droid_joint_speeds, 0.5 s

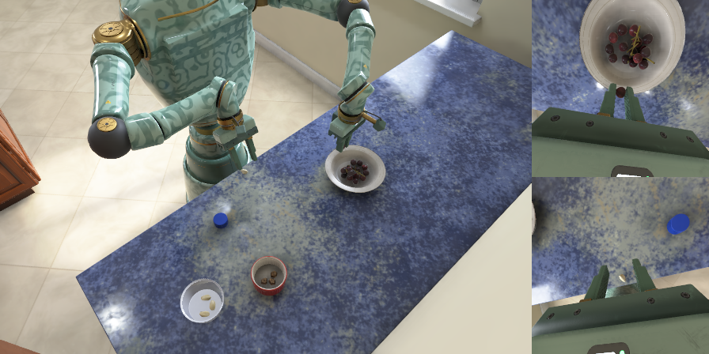R joints 92 35 -99 129 91 -104 131, 416 -115 1010, 40 -1 -92, -4 -100 0, 42. L joints 95 25 -100 76 122 -96 85, 549 147 996, -1 0 -100, 9 -100 0, 16. Torso joints 376. Camera 957 -469 1821, -46 36 -81, 64 77 -2

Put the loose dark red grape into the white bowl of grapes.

[0.00, 0.00, 0.00, 0.00, 0.00, 0.00, 0.00, 0.61, -0.07, -0.13, 0.02, -0.25, -0.03, 0.02, -0.13, 0.87, 0.000]
